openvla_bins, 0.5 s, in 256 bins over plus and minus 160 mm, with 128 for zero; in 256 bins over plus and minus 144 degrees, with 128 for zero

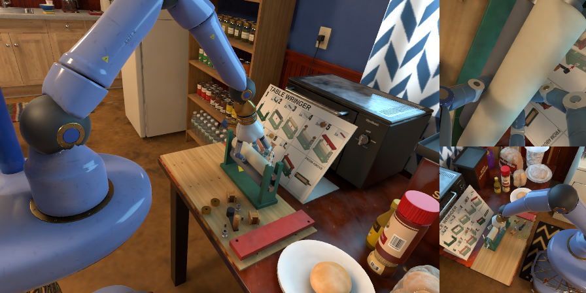R 116 30 905, 22 74 64, 86 -45 23, 40, tips 0 -36 147, 16 18 143, -16 18 143. Base. Camera 606, 9 -85 -51

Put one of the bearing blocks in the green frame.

127 125 125 128 128 128 135 128 121 129 135 130 128 119 131 128 128 128 128
